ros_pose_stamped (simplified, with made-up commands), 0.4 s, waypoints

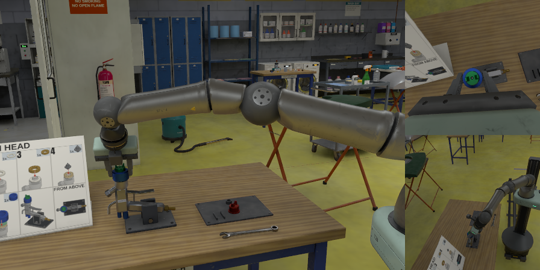R 780 -223 1024, 9 -49 -87, -98 -18 0, 45. Base. Camera 490 720 1383, 5 -96 -26, -100 -5 -2
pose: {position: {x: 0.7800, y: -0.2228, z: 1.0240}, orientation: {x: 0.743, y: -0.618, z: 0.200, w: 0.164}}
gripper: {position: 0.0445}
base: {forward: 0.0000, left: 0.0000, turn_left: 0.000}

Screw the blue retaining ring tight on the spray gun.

pose: {position: {x: 0.7806, y: -0.2223, z: 1.0235}, orientation: {x: 0.744, y: -0.616, z: 0.200, w: 0.163}}
gripper: {position: 0.0615}
base: {forward: 0.0001, left: 0.0000, turn_left: 0.000}
